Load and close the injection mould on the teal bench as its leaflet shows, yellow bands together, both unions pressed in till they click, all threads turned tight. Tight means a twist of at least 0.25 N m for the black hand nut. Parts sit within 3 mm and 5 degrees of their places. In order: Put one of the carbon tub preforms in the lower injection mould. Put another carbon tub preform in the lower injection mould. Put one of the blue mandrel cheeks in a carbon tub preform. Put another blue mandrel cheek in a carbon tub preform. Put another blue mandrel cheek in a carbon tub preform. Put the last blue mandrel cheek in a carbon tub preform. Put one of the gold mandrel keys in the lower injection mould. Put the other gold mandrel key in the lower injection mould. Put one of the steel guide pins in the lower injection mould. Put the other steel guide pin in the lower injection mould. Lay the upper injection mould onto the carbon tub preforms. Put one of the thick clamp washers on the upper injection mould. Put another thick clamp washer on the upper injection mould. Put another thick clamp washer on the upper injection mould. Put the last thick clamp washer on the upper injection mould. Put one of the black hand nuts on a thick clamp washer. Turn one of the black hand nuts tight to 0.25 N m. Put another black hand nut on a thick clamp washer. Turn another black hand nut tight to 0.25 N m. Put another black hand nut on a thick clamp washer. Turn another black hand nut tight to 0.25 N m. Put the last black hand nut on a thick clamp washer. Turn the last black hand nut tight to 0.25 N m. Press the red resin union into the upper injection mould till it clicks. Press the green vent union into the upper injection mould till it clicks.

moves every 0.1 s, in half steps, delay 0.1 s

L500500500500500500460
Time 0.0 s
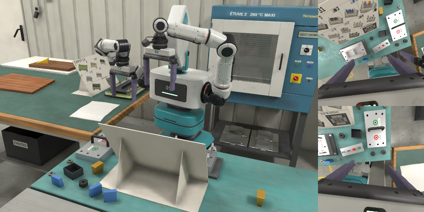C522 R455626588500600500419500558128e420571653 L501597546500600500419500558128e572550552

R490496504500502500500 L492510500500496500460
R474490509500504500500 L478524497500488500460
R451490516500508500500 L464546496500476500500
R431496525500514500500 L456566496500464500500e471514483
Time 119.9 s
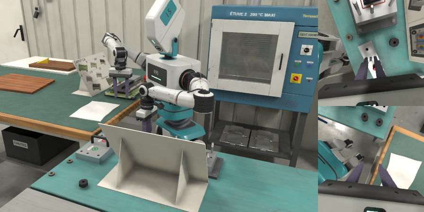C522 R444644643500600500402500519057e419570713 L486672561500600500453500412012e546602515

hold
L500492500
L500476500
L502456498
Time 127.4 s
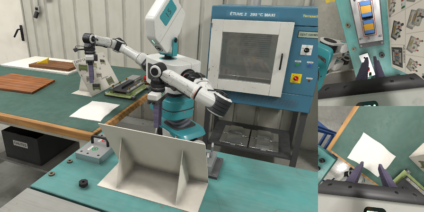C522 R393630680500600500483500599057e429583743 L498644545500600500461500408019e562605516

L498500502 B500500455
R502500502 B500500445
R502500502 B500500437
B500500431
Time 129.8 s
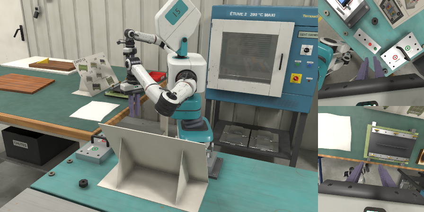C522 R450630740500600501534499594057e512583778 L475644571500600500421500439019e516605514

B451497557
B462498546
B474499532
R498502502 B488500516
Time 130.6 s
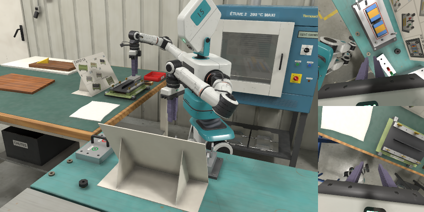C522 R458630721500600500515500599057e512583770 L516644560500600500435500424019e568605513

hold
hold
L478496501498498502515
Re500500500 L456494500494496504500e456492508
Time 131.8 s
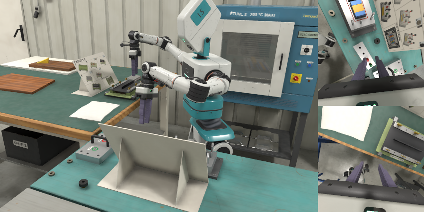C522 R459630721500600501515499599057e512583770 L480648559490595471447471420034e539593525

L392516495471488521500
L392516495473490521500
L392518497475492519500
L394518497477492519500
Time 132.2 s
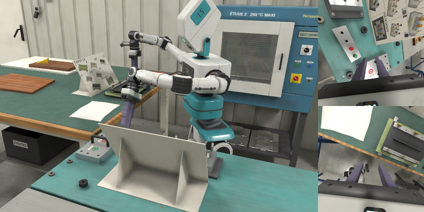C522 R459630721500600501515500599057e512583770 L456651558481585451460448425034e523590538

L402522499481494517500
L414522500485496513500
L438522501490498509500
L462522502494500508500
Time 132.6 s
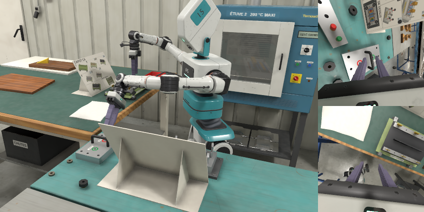C522 R459630721500600501515500599057e512583770 L435655557476575438471433431034e511595554

L482514501
L494506500
hold
hold
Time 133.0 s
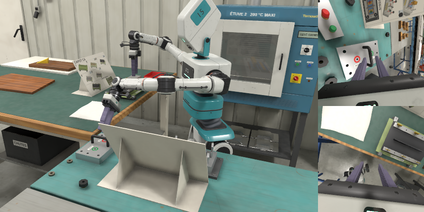C522 R459630721500600500515500599057e512583770 L430658557474572435473430433034e509597558

hold
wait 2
L498500502
hold
hold
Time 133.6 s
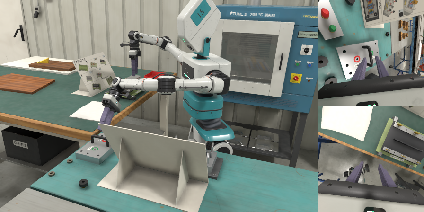C522 R459630721500600500515500599057e512583770 L430658557474572436473430433034e509597558

hold
L495514486
L489530471
L486538465
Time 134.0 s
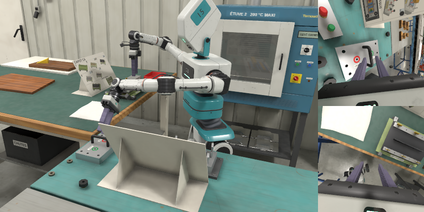C522 R459630721500600500515500599057e512583770 L429660555474572436473431433034e509598558

L488536467
L489528473
L493522480
L494512490
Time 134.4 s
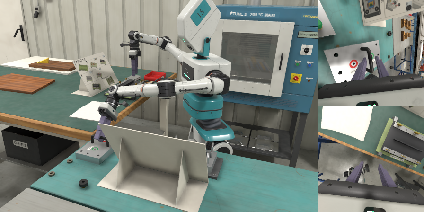C522 R459630721500600500515500599057e512583770 L427668549474572436473431433034e509602557

L498504496
hold
hold
L500498500500498500466
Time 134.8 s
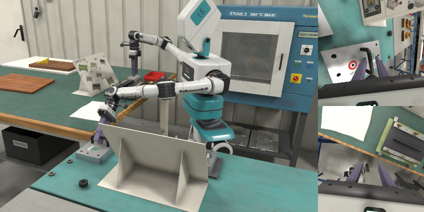C522 R459630721500600500515500599057e512583770 L426669548474572436473431433034e509603557

hold
hold
hold
hold
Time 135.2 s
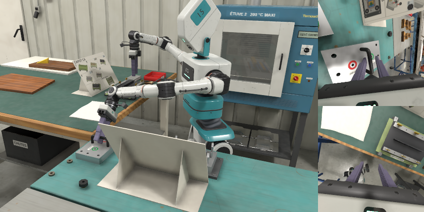C522 R459630721500600500515500599057e512583770 L426668548474572435473431433024e509603558

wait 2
L498494498
L498488498
L498480498
L498472498
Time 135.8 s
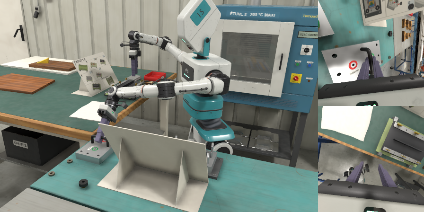C522 R458630721500600500515500599057e512583770 L426669548475572436473431433014e509603558

L498462500
L500456502
L500462504
L504464506
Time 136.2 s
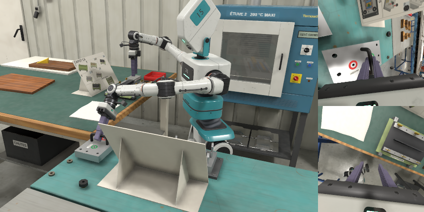C522 R458630721500600501515499599057e512583770 L426665548475573436473431433014e509602557

hold
hold
hold
hold
hold
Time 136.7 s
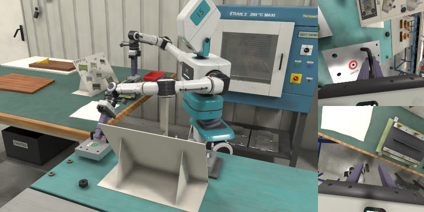C522 R458630721500600501515499599057e512583770 L426663548475573436473431433014e509600557

hold
L502480504
L502476504
L502474504
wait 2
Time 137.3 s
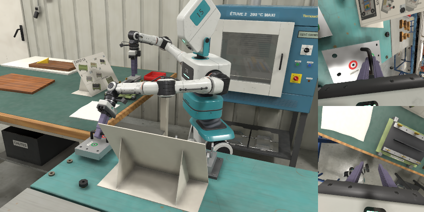C522 R458630721500600501515499599057e512583770 L426662548475573436473431433014e509600557

L502480504
L502468504498502502500
L504452504
L508442502498508502500
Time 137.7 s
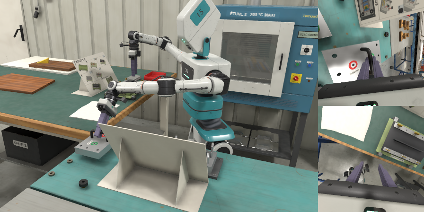C522 R458630721500600501515499599057e512583770 L426660548474572436472431433014e509599557

L514442501498516502500
L518448499500520502500
L522452497500522502500
L524454499498528502500
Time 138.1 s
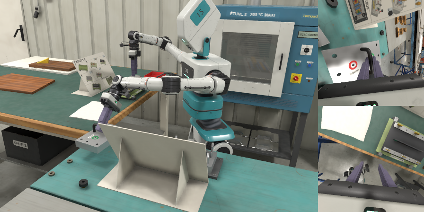C522 R458630721500600500515500599057e512583770 L429652547466573440464431437014e514594549

L528454499498532502500
L532458498498532502500
L534460498500534502500
L536462500500534500500
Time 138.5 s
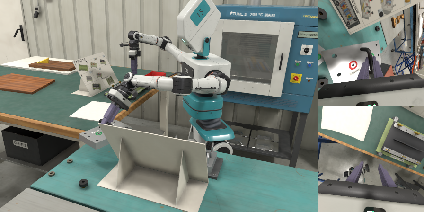C522 R458630721500600500515500599057e512583770 L435647546452572450450431448014e525590536

L536462500498534500500
L538464500498534502500
L540466498500534502500e574500458
L542466498500534502500e578500462
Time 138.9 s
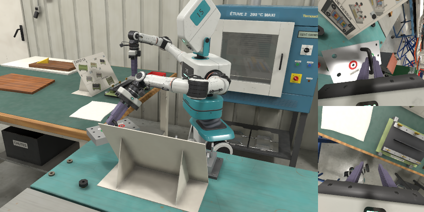C522 R458630721500600500515500599057e512583770 L443643546441573465437431464014e540590524

L544466498498534502500e580506466
L546468498498534502500e582512470
L548470498500534502500e581514476
L550468498500534502500e583518480
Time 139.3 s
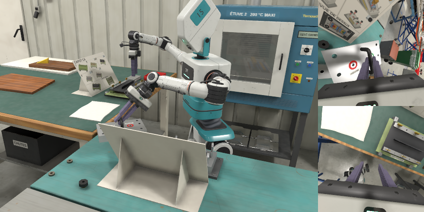C522 R458630721500600500515500599057e512583770 L452640544434573482429432482014e558592516

L552468497500534502500e581520486
L556470497500534502500
L560468495500534504500
L566472495500534504500
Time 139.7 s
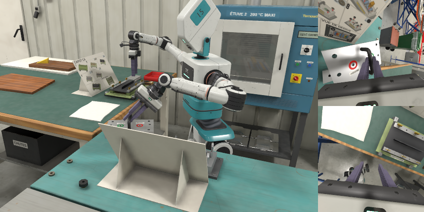C522 R458630721500600500515500599057e512583770 L464637543432573501427432502014e576597513

L568472493498532502500
L568472493498528502500
L569474491500524502500
L571476491502520502500
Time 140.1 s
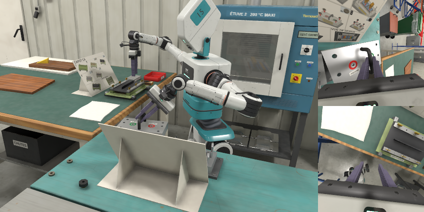C522 R458630721500600500515500599057e512583770 L479634540433573517430431520014e593604513

L573478490500516500500
L573478488500510500500e551534519
L573478488502506502500
L573480490502502502500
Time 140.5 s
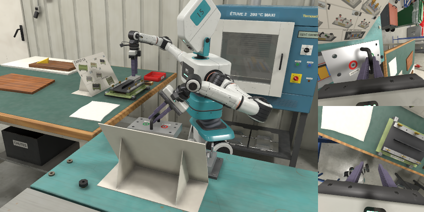C522 R458630721500600500515500599057e512583770 L494633537436573524432432527014e605611517

L573482488
L573484488
L571486487e544536532
L571488487e536536532
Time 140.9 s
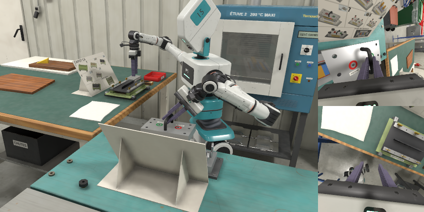C522 R458630721500600500515500599057e512583770 L510632533436573524433431527014e617618523

L573490488
L573492488
L569496487
L561500489
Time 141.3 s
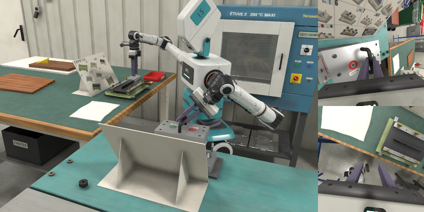C522 R459630721500600501515500599057e512583770 L525633529436573524433431527014e626626531

L552504493
L536508496e517522525
L522510501
L510502502
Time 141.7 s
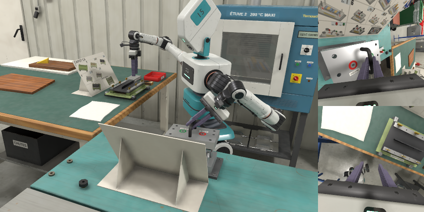C522 R459630721500600501515500599057e512583770 L534637527436572524433431527014e632631539

hold
L502488502
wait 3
L502490502
L502492504
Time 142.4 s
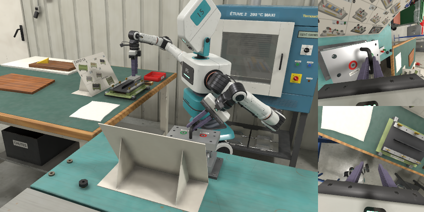C522 R459630721500600501515499599057e512583770 L535638527436573525433431527014e632632540

hold
hold
L500488502504502506500
L496492504506504508500
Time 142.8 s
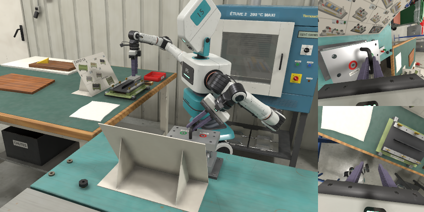C522 R459630721500600501515499599057e512583770 L534639527436572525433431527014e633632540

L498500504504502506500
L502508504
L504508502
L504504500
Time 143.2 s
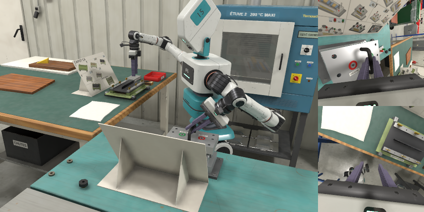C522 R459630721500600501515499599057e512583770 L534642528434569528436428526014e633634542

L504502500
L504500502
L502494502
hold
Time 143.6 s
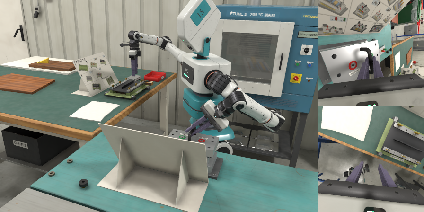C522 R459630721500600501515499599057e512583770 L534645528434570528435428526014e634635543

hold
hold
L504500502
L502512504
L502520504502500502500e503514512
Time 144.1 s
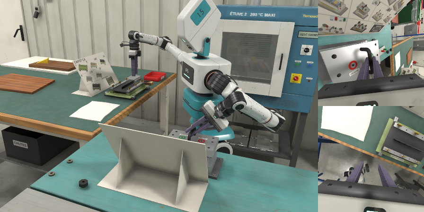C522 R459630721500600501515499599057e512583770 L534645528434570528436428526014e634635544

L502516502e503514512
L504512502e502510510
L504506502
L502500502
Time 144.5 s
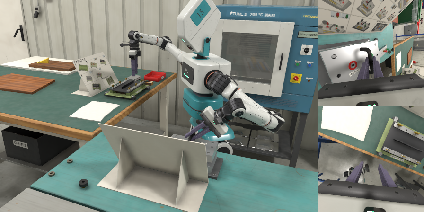C522 R459630721500600501515499599057e512583770 L533652528433569528436428526014e635638547

L502496502
L504492502
L504492500
hold
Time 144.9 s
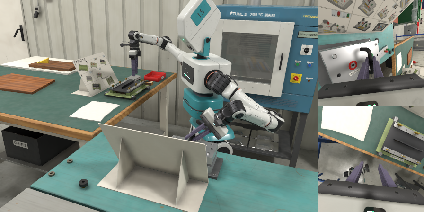C522 R459630721500600501515499599057e512583770 L534653528433569528436427526014e635638548

L504492498
hold
L504492498
hold
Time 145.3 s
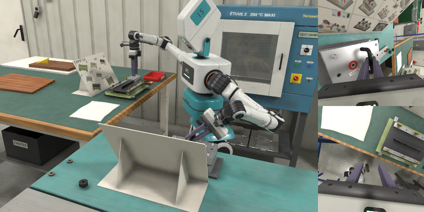C522 R459630721500600501515500599057e512583770 L534653528433569529436427526014e635638547

L502492500
hold
L500494502
hold
L502494504
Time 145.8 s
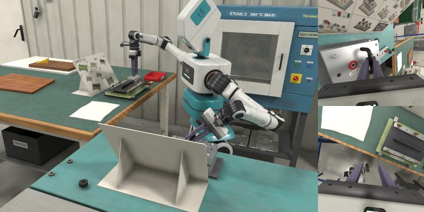C522 R459630721500600500515500599057e512583770 L534653528433569528436428526014e635638547

hold
L502494502
L502496500
L502498500
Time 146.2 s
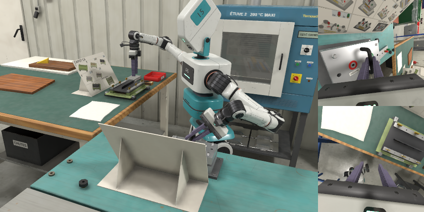C522 R459630721500600500515500599057e512583770 L534653528433569528436427526014e636638548

L502502500
L502508500
hold
hold
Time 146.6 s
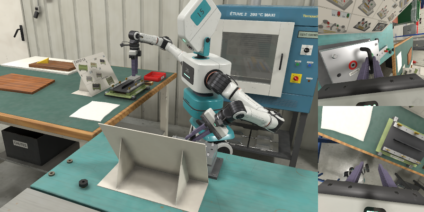C522 R459630722500600500515500599057e512583770 L534654528432568528438427527014e636638548

hold
L500496498
L500486498504500496500
L500486498504500498500
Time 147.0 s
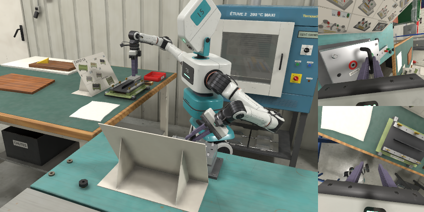C522 R459630721500600500515500599057e512583770 L534653528433569528437427526014e636638548

L498488500
L500490500
L502486502
hold
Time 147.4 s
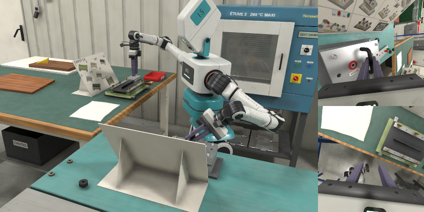C522 R459630721500600501515499599057e512583770 L534654528434569530436428525014e635637547

L506486502
hold
L506488502
hold
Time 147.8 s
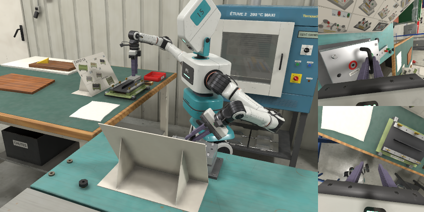C522 R458630721500600501515499599057e512583770 L534653528433569529436427525014e636637547

L504490504
L502490502
hold
L502488500
L502488498
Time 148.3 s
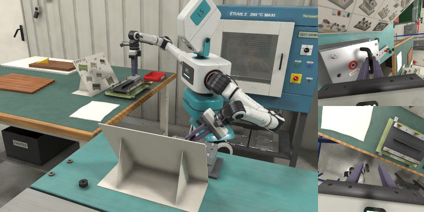C522 R459630721500600501515499599057e512583770 L534654528434569529436427525014e636637547

hold
L502488498
hold
L504488500
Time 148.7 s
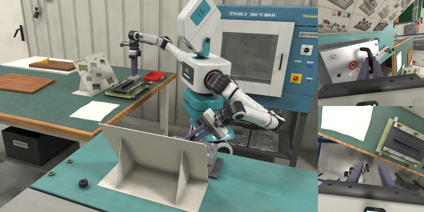C522 R459630721500600501515499599057e512583770 L534654528434569530436427525014e635637547

hold
L504490502
hold
L502488504
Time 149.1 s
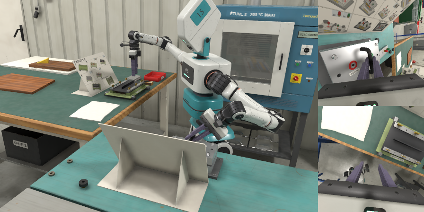C522 R459630721500600501515499599057e512583770 L534654528433569530436427525014e635637547

L502488504e496506500
L502488504
hold
L500488502
